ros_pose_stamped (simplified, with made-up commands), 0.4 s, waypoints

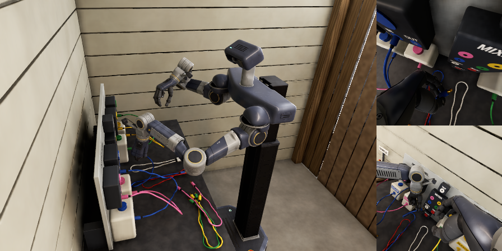R 425 -141 406, 17 22 -96, 95 22 22, 23, tips 15 27 124, 23 66 125, 7 66 125, -10 40 66, -21 40 59. L 570 -27 197, -20 -64 -74, -52 -57 63, 9, tips 15 -36 124, 24 -61 125, 6 -59 125, -10 -43 56, -22 -42 51. Base. Camera 621 1103 1014, -22 -83 -51, -97 25 2
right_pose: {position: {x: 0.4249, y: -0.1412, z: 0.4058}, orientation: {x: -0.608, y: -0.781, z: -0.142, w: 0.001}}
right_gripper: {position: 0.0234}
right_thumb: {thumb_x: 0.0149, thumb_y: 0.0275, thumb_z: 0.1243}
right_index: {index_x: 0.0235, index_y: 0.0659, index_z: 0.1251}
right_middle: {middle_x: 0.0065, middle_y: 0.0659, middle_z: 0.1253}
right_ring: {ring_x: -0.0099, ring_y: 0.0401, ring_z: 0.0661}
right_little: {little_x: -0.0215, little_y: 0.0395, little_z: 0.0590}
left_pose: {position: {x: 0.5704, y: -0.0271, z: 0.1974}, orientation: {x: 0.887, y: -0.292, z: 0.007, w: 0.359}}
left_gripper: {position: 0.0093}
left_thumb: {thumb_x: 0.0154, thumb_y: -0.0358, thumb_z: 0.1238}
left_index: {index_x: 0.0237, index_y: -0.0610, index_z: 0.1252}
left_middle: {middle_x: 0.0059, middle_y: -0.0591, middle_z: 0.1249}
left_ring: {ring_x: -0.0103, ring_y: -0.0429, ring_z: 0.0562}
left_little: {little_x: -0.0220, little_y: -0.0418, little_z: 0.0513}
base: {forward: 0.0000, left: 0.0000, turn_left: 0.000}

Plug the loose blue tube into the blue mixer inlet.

right_pose: {position: {x: 0.4248, y: -0.1412, z: 0.4056}, orientation: {x: -0.613, y: -0.778, z: -0.139, w: 0.002}}
right_thumb: {thumb_x: 0.0151, thumb_y: 0.0279, thumb_z: 0.1242}
right_index: {index_x: 0.0235, index_y: 0.0660, index_z: 0.1250}
right_middle: {middle_x: 0.0065, middle_y: 0.0659, middle_z: 0.1252}
right_ring: {ring_x: -0.0100, ring_y: 0.0403, ring_z: 0.0657}
right_little: {little_x: -0.0208, little_y: 0.0395, little_z: 0.0582}
left_pose: {position: {x: 0.5829, y: -0.0375, z: 0.1946}, orientation: {x: 0.904, y: -0.156, z: 0.054, w: 0.395}}
left_gripper: {position: 0.0000}
left_thumb: {thumb_x: 0.0169, thumb_y: -0.0486, thumb_z: 0.1198}
left_index: {index_x: 0.0228, index_y: -0.0533, index_z: 0.1224}
left_middle: {middle_x: 0.0056, middle_y: -0.0540, middle_z: 0.1227}
left_ring: {ring_x: -0.0106, ring_y: -0.0425, ring_z: 0.0557}
left_little: {little_x: -0.0214, little_y: -0.0410, little_z: 0.0519}
base: {forward: 0.0001, left: -0.0007, turn_left: 0.000}
